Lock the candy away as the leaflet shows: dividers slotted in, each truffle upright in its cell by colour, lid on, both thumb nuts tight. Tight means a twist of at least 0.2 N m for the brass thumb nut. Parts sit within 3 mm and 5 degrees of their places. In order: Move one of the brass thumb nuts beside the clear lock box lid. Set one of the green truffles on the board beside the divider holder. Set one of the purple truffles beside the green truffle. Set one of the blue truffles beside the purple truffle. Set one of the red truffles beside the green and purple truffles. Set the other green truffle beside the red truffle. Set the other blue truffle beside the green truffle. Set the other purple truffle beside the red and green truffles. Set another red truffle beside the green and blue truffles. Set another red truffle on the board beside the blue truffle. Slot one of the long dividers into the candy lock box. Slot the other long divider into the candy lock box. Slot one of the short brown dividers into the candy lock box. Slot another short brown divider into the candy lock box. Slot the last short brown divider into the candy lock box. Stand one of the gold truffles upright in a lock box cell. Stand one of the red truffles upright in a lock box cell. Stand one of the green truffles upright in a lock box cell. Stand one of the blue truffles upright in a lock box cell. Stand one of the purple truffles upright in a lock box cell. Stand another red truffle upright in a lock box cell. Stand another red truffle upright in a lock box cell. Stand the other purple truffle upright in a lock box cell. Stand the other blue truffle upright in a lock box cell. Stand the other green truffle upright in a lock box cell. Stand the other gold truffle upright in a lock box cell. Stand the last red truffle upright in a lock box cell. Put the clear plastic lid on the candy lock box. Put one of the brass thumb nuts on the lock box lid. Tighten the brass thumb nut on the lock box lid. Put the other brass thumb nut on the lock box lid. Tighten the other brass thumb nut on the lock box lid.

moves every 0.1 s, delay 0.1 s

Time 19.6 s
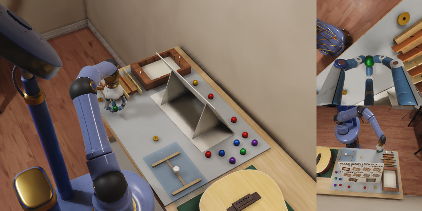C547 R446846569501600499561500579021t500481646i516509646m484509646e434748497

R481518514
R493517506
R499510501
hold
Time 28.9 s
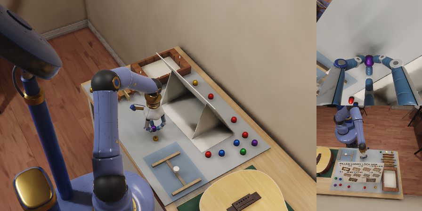C547 R493846540501600500562500579021t500481646i516509646m484509647e457730489

R460502535m510493495e477516510
R461502535t500509496i490494495m511493494
R461501535t500510495i489493494m512492493
R461501534
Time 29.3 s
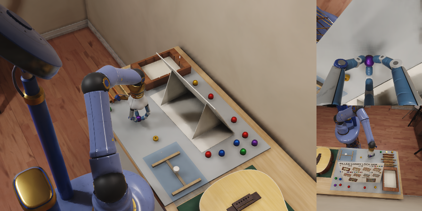C547 R473847558501600500562500579021t500481646i516509646m485509647e445739495

R462502534t500510496
R464505533501500500500
R468509529
R479511519
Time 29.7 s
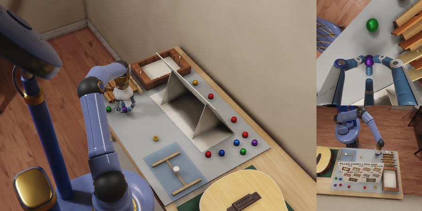C547 R459849570501600500562500579020t500481646i516509646m485509646e441747499

R490512509
R497507504
R499503501
hold
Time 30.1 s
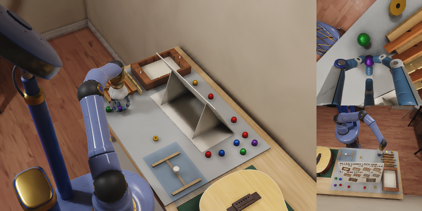C547 R454852574501600500562499579020t500481646i516509646m485509646e440754502

R500501500500500500500
hold
hold
R500500500
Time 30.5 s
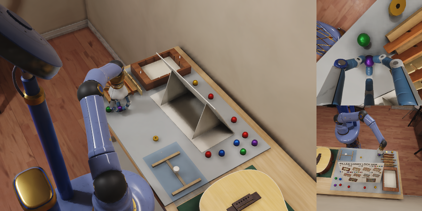C547 R454853574501600500562499579020t500481646i516509646m485509646e440754502

hold
hold
hold
R500500500
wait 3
Rt500507497i492496497m508495496
Rt500502499i498499499m502498499
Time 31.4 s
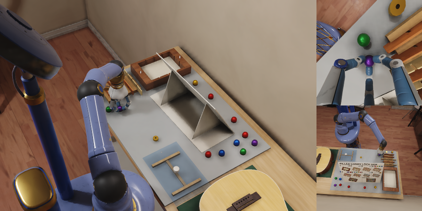C547 R454852574501600500562499579020t500481646i516509646m485509646e440754502

Rt500499500i501500500m499500500
Rt500498500i501500500m499500500
Rt500498500i502501500m499501500
Rt500497500m498501500
Rt500495500i505503500m495503500
